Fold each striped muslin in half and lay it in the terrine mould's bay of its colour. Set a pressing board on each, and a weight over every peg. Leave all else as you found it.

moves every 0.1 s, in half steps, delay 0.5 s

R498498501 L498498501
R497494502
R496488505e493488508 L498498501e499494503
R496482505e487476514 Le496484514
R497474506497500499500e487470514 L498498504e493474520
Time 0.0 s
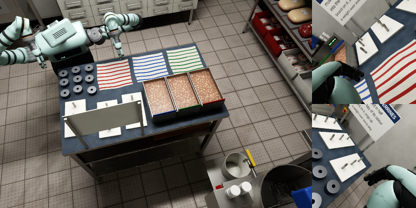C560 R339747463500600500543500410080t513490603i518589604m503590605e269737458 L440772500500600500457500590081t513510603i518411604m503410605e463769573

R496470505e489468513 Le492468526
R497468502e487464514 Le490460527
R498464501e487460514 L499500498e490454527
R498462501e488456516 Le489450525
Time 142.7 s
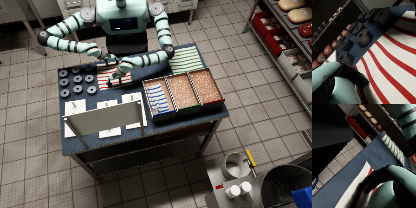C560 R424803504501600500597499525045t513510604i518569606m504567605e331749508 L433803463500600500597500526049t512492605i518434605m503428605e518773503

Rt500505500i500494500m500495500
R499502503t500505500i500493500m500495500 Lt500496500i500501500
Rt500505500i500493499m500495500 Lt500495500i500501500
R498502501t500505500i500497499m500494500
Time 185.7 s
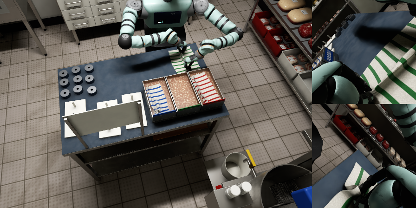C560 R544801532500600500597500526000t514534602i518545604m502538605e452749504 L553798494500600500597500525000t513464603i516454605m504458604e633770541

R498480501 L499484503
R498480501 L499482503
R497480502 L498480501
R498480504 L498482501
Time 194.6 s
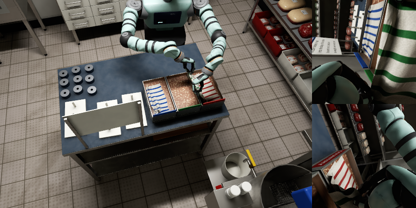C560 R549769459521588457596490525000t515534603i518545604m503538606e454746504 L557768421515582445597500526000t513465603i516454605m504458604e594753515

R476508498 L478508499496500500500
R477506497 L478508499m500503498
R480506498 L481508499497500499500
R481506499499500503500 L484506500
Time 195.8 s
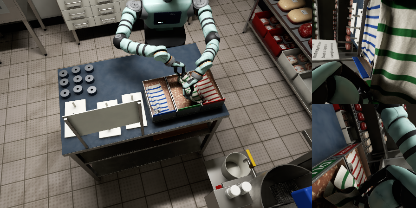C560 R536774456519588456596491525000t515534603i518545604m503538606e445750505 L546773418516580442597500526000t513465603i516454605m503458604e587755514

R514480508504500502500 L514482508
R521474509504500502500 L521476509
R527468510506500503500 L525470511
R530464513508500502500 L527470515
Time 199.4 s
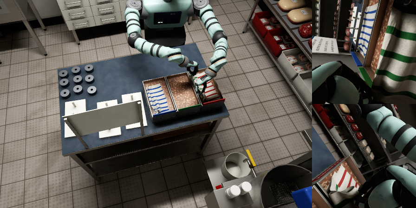C560 R554773460519596480596486525000t514534603i518544605m503538605e466748504 L562771423513584447597500525000t513465603i516454605m503458604e598756516

R476508498 L476508498497500499500
R476506498 L477508497497500499500
R477506497 L478508499497500499500
R478506499 L478508499497500499500
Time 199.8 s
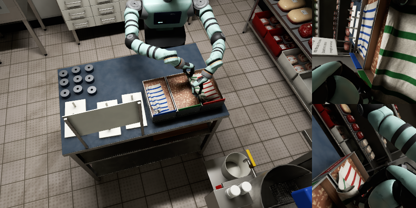C560 R549775459519596480596486525000t514534603i518544605m503538606e463749503 L558774422514583446597500525000t513465603i516454605m503458604e596757516

R481506499498500501500 L478510499497500499500
R480506498499500503500e494500501 L479508500497500499500
R483506498e494500501 L482508501
R486504499 L486506499
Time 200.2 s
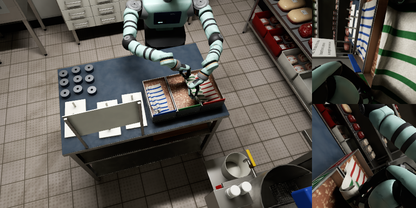C560 R544778458519596480596486525000t514534603i518544605m503538606e459751503 L553776420514582445597500525000t513465603i516454605m503458604e592758515

R489502502 L491504501
R494498501 L493500504497500499500
R498498504498500501500
hold
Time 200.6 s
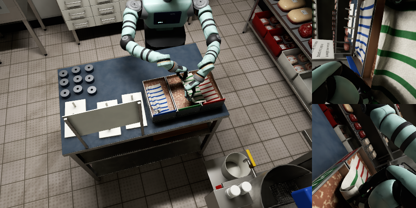C560 R539780456518596480596487525000t514534603i518544605m503538606e455752503 L548779419515581444597500525000t513465603i516454605m503458604e589759515

hold
hold
hold
R497496502 L497498502
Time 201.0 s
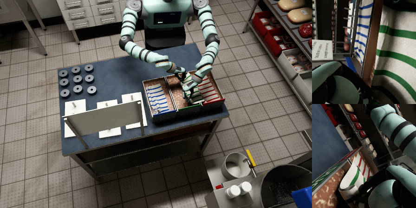C560 R538781456517596480596488525000t514534603i518544605m503538606e454752503 L546780419515581443597500525000t513465603i516454605m503458604e588760514

R495498503501500497500 L494498501
R492500502 L492498502
R488500500501500497500 L489500502
R488500500501500495500 L486502499
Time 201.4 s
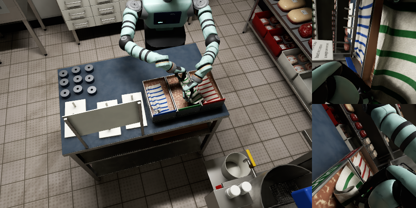C560 R538781456517596480596488525000t514534603i518544605m503538606e454752503 L546780419515581443597500525000t513465603i516454605m503458604e588760514

R487500501500500493500 L481504499
R486502499500500493500 L481504499497500499500
R486502499501500495500 L481502499
R486502499501500495500 L482502501
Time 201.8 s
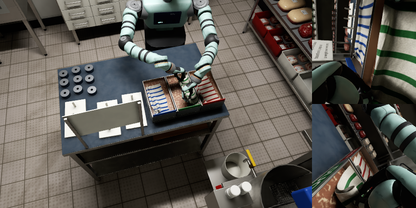C560 R536781455519596480596486525000t514534603i518544605m503538606e452753504 L544781418515581443597500525000t513465603i516454605m503458604e586759514

R484502500502500492500 L484502500
R484504500502500492500 L486504499
R486502499502500492500 L487504501497500499500
R486504499500500493500 L488504503
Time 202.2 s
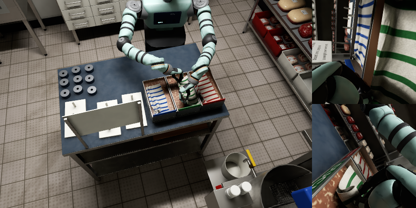C560 R533782455524595481595481525000t514534603i518544605m503538606e449756504 L540782417515580442597500525000t513465603i516454605m503458604e581759514

R487504501500500493500 L489504504
R489506502501500495500 L493504504
R492506502502500496500 L495504503
R494506501501500497500 L499504505
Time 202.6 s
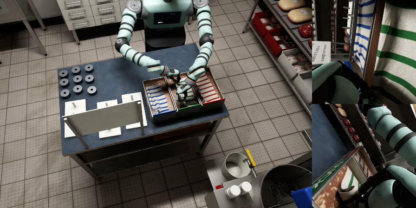C560 R530784454530594483594475524000t515534603i518544605m503538606e446759505 L537784416515580442597500525000t513465603i516454605m503458604e577758513

R497504502501500497500 L500504507
R499502503 L501504506
R500500504
hold
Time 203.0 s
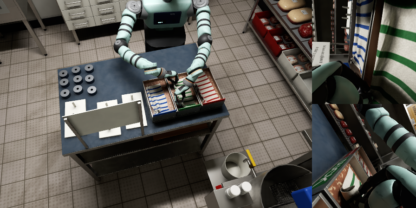C560 R528785453533593484593471524000t515534603i518544605m503538606e444762505 L535785415515580441597500525000t513465603i516454605m503458604e575758513

hold
R497498502 L501498506
R494500501
R495500503 L501498506
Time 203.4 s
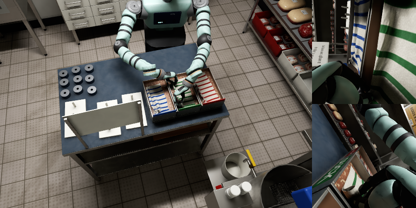C560 R527787453535592485592469524000t515534603i518544605m503538606e444764506 L534787415515580441597500525000t513465603i516454605m503458604e574758513

R495498503m501494496 L501498506
Rt500509497i499494497m500499498 Lt501491497i501509497m500500499
Rt499503500i499499499m500505499 L504498507t500499500i502503499m500496501
Rt498492501i500508500m500513499 L504496507t500511502i502492500m500488502
R499494503t498488501i500511500m501515499 L504494507t499513501i501490499m500487501
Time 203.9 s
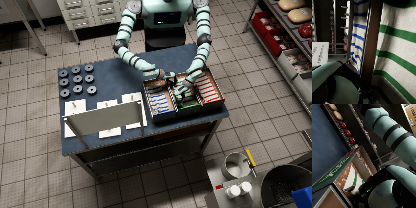C560 R527787453535592485592469524000t515534603i518544605m503538606e443764506 L534787415515580441597500525000t513465603i516454605m503458604e574759513

R497494502t499488501i500511501m501513501 Lt499512501i500490500
R494494501t499491501i500505501 L500494507t500506500m500492500
R491494501499500498500t500491501i500501500m500502500 L495492507t500502500i500496501m501494501
R490492499t500491501 L494490506
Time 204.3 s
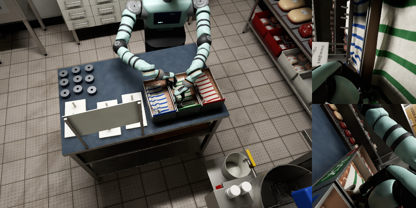C560 R526787453535592485592469524000t514534603i518545605m503540605e443764506 L534787415515580441597500525000t514465603i517453605m503456604e574759513

Rt500490501
Rt499489501 Lt500499500m500500501
Lm499502500
Rt499488501 Li501498501
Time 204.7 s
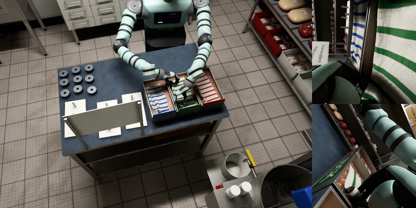C560 R526787453535593485592470524016t513527604i518556606m504556605e443764506 L536787415515579441597500525019t512477604i517445605m503446604e575759513

R491498501t499488501
R488496500t499487501 L497494506m500501500
R488494500499500503500t499486501 L497492506t500501500
R488490500t499486502 L497488506
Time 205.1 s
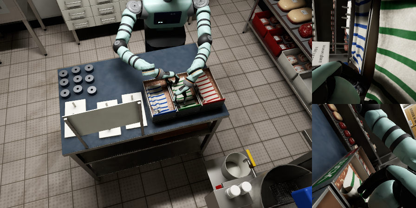C560 R526786453535592484592469524016t513527603i518556605m504555605e442763506 L535786415515579441597500525022t513477604i517444605m504442606e575758513

R488486500499500503500t500487501i500501500m500501500 L495484507i500498500
R488480500499502505500 L498480508i500499499
R489476502497502506500t501488501i500501500m500502500 L501476509502500499500t500501500i499500499m500499500
R494472506497500506500i500501500 L504472514503500501500
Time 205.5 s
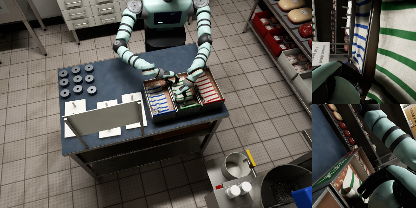C560 R526785453535592484592469524017t513525603i518556605m504555605e442763506 L535785415515579441597500525020t513477604i518444606m503444605e575758513

R503468512496500509500t500490501i500502500m500502500 L509468520503500501500t500502500i500499500m500497500e516486500
R514464520494500510500t500502500i500502500 L521464525505500501500t500502500e528486500
R520460527493500511500t500506499i500503500m500503500e508462498 L530460529508500502500t500503500i500498500m500497500e532488503
R526460533493502511500t500507499i500503500 L534460531508500502500t500503500i500497500
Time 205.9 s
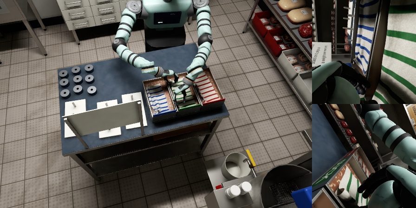C560 R524782453531593483593473524023t512520604i518556605m504556605e442761506 L535782416515580441597500525022t513478604i518442605m503444605e575757513

R529458534491502512500t500503499i500503500m500503500 L535458533508500502500m500498500
R525464532493500511500t500501500 L532462532508500502500t500502500i500497500m500498500
R522468526493500508500t500499500i500502500m500502500 L527466526508500502500t500502500m500498500
R515478519494500506500 L518476520505500501500
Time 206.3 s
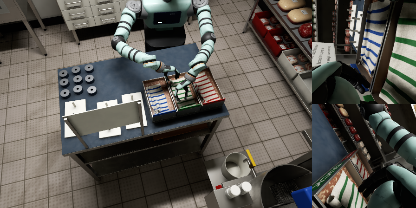C560 R526774456524595479595482525032t513514605i518559605m504559605e442752505 L538775420515582445597500525026t512480604i518441605m503441605e583754513

R507486512498500504500 L510484513503500501500
R503490505 L504492507503500501500
hold
R499498503
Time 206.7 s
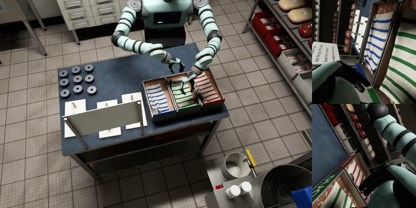C560 R531768462516595474596490525032t513517604i518562605m503562605e443746505 L545767426513585449597500525031t512482604i518438605m503439605e589753514

hold
hold
hold
L502496503
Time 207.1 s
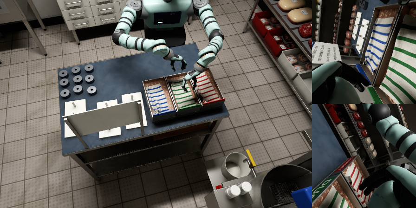C560 R532765463514595472597493525034t513516604i518563605m503563605e445743505 L547765427513587452597500525033t512483604i518438605m503438605e592751515

L503496505
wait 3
R506498503 L505500504
R515500505499500503500m500501500 L512500505i500501500
R528502505500500507500t500505500i500497500m500499500 L524502502499500503500
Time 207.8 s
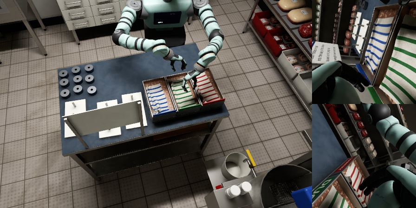C560 R532765463514595472597493525034t513516604i518563605m503563605e445743505 L547765428513587452597500525033t512483604i518438605m503438605e592751515

R541504504499500510500t500502500i500498500 L535506501499500505500t500499500i500502500m500501500
R554506506500500512500t500504500i500498500 L545508502499500505500t501495500i500502500m500502500
R559506506501500513500t501508499i500495499m500497500 L550508503499500505500t500498500
R557508507500500512500t500501500i500499500m500500501 L549508502499500505500t501495499i500503499m500502499
R552510507500500512500t500505499i500496500m500498500 L545512502499500505500t500500501i500501500m500501500
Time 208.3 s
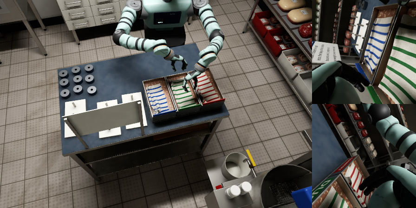C560 R534766464513595472597494525034t513516604i518563605m503563605e446743505 L548765428513587452597500525033t512483604i518438605m503438605e593752515

R546512504500500512500t499497500i500501500m500499500 L538514501498498504500t500496500i500502500m500502500
R539516503499500510500m500499500 L532518500498498504500t500501500i500500501m500501500
R531520501498500508500t500497501i500502500m500499500 L528520500499500503500
R523522500500500507500t500498501m500501500 L523520500499500503500t500502500
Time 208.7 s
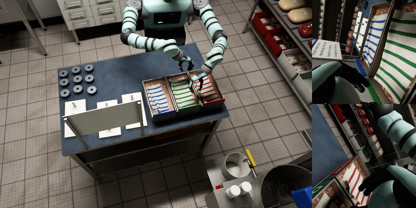C560 R546768464504596473597504525024t513522604i518558605m503561605e463740504 L559768427509587451597505525028t513481604i518440605m503439605e600756517

R518520499499500505500t500504500i500498500m500499500 L519520501499500503500
R516516500499500505500t500500501i500500501 L514516501
R510510501t500499500 L510510501
R504506502499500503500t500498500 L505506501498500501500
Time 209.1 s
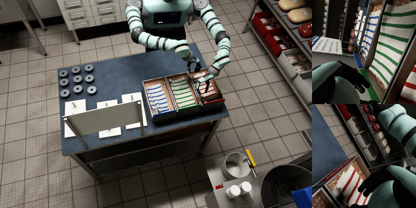C560 R555771464496596473596511525025t513521604i518558605m504560605e474739506 L567772427506586450596508526024t513478604i518442605m503441605e604759519

hold
L498496504500500500500
hold
hold
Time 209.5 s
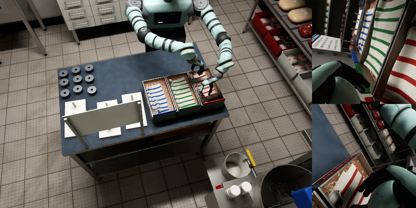C560 R561777463491596473595517526025t513521605i518558605m504559605e484741508 L572777426504586450596510526026t513480604i518441606m503441605e606762520

hold
hold
hold
R496496505 L495496503
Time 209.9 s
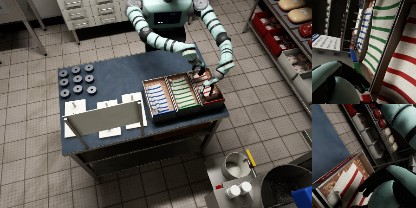C560 R561777463490596472595518525026t513520605i518559606m504559605e485741508 L573778426504586449596511526026t513480604i518441606m503441605e606763520

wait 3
R497500502t500501500i500499500m500499500 L498498504t500499500i500501500m500501500
R495504503498500501500t500503500i500497500m500498500 L495502503499500503500t500498500i500502500m500502500
R494510501t500505499i500495499m500499500 L491508501499500505500t500496499i500504499m500501500
R491514501499502503500t500502500i500497499m500498500 L491512501499500505500t500498500i500503500m500502500
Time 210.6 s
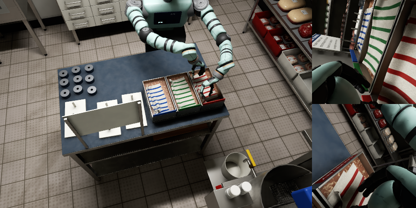C560 R561777463490596472595518525026t513520605i518559606m504559605e485741508 L572778426504586449596511525026t513480604i518441606m503441605e606762520

R491516501t500503499i500497499m500499500 L491516501499500505500t500498500i500502500m500501500
R493516500499500503500t501508498i500495499m500497499 L491514501499500505500t500493499i500505499m500502500
R494514501t500501500i500501500m500499500 L492512502499500505500t500501500i500501500m501500500
R495510503498500501500t500505499i500497499m500498499e503502501 L495512503t500495499i500504499m500502500
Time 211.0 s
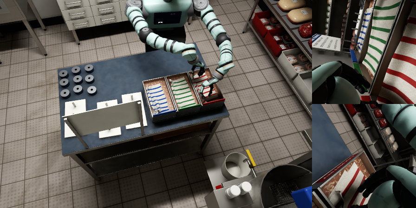C560 R561779463489595472595518525022t513522604i518556606m504557605e484742508 L571779425502586449596513525023t513478604i518443605m503443605e606764520

R497510502t499497502i500502501m500500501 L497510502t500502501i500498500m500501500
R498510504t500503500i500498500m500499500 L498508504
R498510504t500496501i500502501m500500501 L498508504
R497508502 L498508504
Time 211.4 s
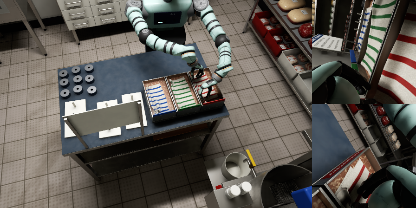C560 R560783462487595472595520525013t513527603i518552604m504555605e484744508 L570783425498585448595517525016t513474604i518447605m503444605e605767521

R498506504 L498506504
Ri500501500 L497506502i500499501
R496500500 Li500498501
R494498501 Li501497501
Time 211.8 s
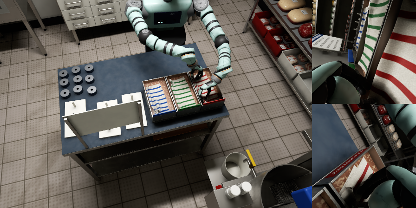C560 R560786462487595471595521525013t513527604i518552605m504555605e484744508 L570786425498585448595518525017t513475604i518446605m503445605e605768521

Rt500498500 Li501496501
hold
Rt500501500i500498500m500496499 Lt500497500i500501501m500502501
Rt500503500i500495500m500494499 Lt500494500i500504500m500504500
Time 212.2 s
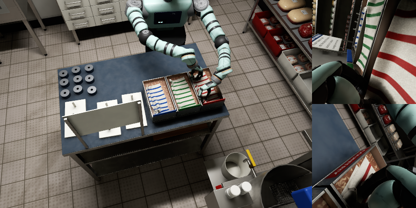C560 R560787462487595471595521525016t513525604i518554605m504555606e484745507 L570787425498585448595518525017t513476605i517448605m503446605e605769521

Li500506500m500505500
Rt500503500i500495500m500496500 Lt500495500i500506500m500505500
Rt500503501i500495500m500496501 Lt500495500i500506500m500505500
Ri500495500m500496501 Lt500495500i500506499m500505500
Rt500504500i500494500m500495500 Lt500495500i500507499m500505500
R498496504t500506500i500494500m500494500 Lt500494500m500505500
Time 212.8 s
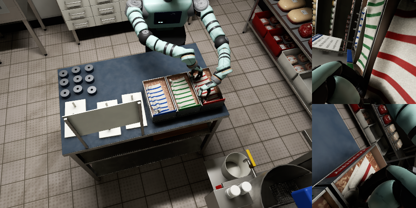C560 R559787462487595471595521525010t513528604i518551605m504550605e483745507 L570787425498585448595518525011t513472605i518450606m503448605e605769521

Ri500493498m500494499 Lt500493499i500506498m500505500
Rt500506500m500494500 Lm500506500
Rt500507499 Lt501491497i499505498m501502498
Rt501510497i499496499m500498499 Lt501483495i498509497m501504497
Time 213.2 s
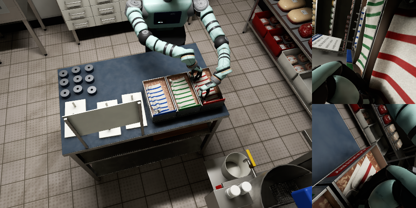C560 R559788462487595471595521525003t513530605i518546606m504546606e483745507 L570787425498585448595518525000t513468605i518456606m503453605e605769521

Rt502517493i498490496m500495496 Lt502476491i497514494m501506496
Rt503524490i498485493m501492495 Lt503475490i497516493m500507496
Rt503522491 Lm500508496
Lt503476490m501508496
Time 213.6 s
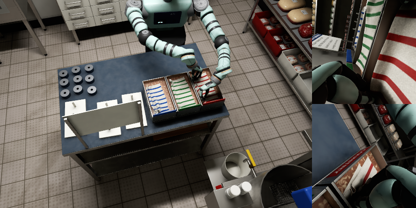C560 R559788462487595471595521525000t512534606i518542605m503539606e483745507 L570787425498585448595517525000t512467606i519457606m503458607e605769521

hold
hold
hold
hold
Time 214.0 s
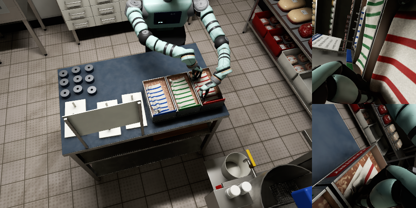C560 R560788462487595471595521525000t511538605i517542605m502538605e483745507 L570787425498585448595517525000t512465606i521458606m503457606e605769521

hold
hold
hold
hold
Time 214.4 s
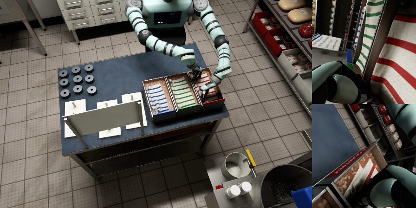C560 R560788462487595471595521525000t511539604i517541605m502538605e483745507 L570787425498585448595517525000t511464605i520458606m504458606e605769521

hold
R498496504
R498492504 L500494504
R499490503501500497500 L500490504499500498500
R499488503502500496500 L500486504
R499486503 L500486504501500497500
R499484503501500497500 L500484504
R500484504501500495500 L500482504501502497500
R503482505500500493500 L501482506500500496500
R503480505500500493500t502499500i500501500m501503500 L503482505500500496500
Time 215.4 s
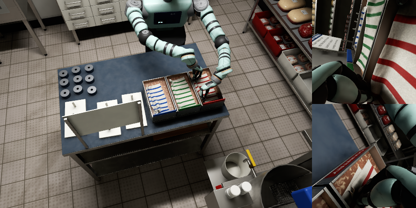C560 R560787462488595472595520525000t511539604i517541605m502538605e483745507 L570786425499585448595517525000t511464605i520458606m504458606e605769521

R503480505502500492500t502498500 L506480506501500495500
R505480504502500492500i500499500m501503500 L506478506501500495500
R505478504502500492500t501504498i500495498m501500499 L506478506501500495500
R505480504502500492500t501503499i500496499 L506478506501500495500
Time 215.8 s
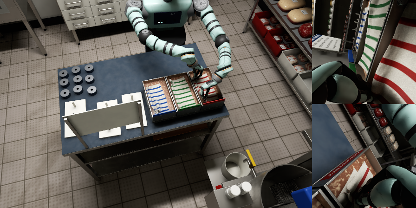C560 R561783463491596473596516525000t511539604i517541605m502538605e483744507 L571783425501586448596514525000t511464605i520458606m504458606e606767521

R503482505500500493500 L506480506501500495500
R501486506501500495500t501504499i499496499 L503484505500500496500
R500490504t500503499 L500490504501500497500
Ri499497499 L498494504501500497500
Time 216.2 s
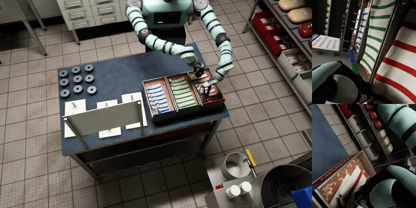C560 R563780463496597474596511525000t512536605i518544606m503541605e483743507 L573780426503586449596511525000t511464605i520458606m504458606e606764520

R498496504t500502499i500498499
hold
R498496504499500498500
hold
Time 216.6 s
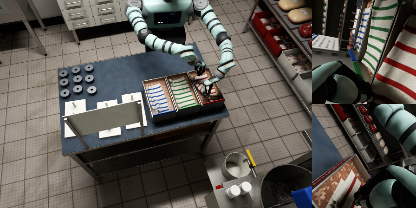C560 R564777463501597476597506525000t512537605i518543606m504541605e483743507 L574777426506586450597507525000t511464605i520458606m504458606e606761520

hold
hold
hold
hold
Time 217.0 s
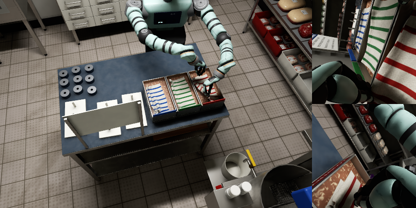C560 R564777463501597476597505525000t512535605i518542605m504541605e483743507 L574777426507586450597507525000t511464605i520458606m504458606e606761520

hold
Ri501500500
Rt500503498
Rt500502498
Rt500502499i500501500
Rt500504499i500500499
Rt500504499
Rt500501499i500502500m500501500 L500494504
R495496503497500499500t499498500i500504501m500503501 L501492506
R495494503495500499500t499492500i501510501m500508501 L503488510
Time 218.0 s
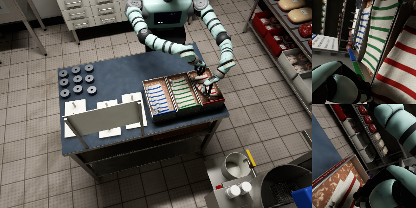C560 R564777463501597475597505525000t512535604i519541605m504541604e483743507 L574777426507586450597507525000t511464605i520458606m504458606e606761520

R496494505494500497500t500496500i501507501m500504501 L505484513501500497500
R498494504492500498500t500493500i500510500m500507500 L506482515
R497494502492498498500t501497500i499504500m500503500 L507484512501500497500
R497494502492498498500t501494500i499507500m500507500 L507484512500500496500
R495496503492500498500t501498500i499502499m500504500 L507482512501500495500
R495494503492500498500t500494500i500506499m500507500 L508482514
